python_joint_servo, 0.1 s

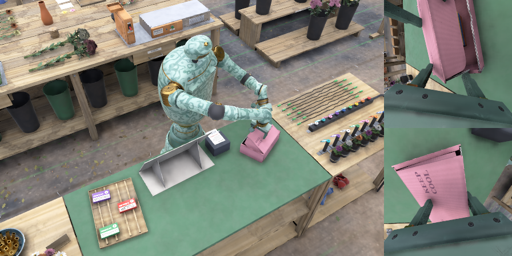R joints 110 6 -118 64 -78 80 -62, 552 -9 131, -12 18 -98, -99 5 13, 78. L joints 45 29 -37 112 71 -100 -43, 548 123 112, 49 -33 -81, -69 42 -59, 71. Torso joints 293. Base. Camera 992 -1345 1632, -39 56 -73, 83 56 -1
right.servo_j([1.915, 0.096, -2.063, 1.116, -1.357, 1.402, -1.082])
right.gripper.move(0.078)
left.servo_j([0.790, 0.508, -0.651, 1.950, 1.245, -1.752, -0.748])
left.gripper.move(0.071)
torso.move(0.293)
base.move(0.000, 0.000, 0.000)

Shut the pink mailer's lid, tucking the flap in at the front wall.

right.servo_j([1.923, 0.116, -2.075, 1.202, -1.404, 1.301, -0.969])
right.gripper.move(0.076)
left.servo_j([0.784, 0.507, -0.654, 1.944, 1.238, -1.743, -0.763])
left.gripper.move(0.072)
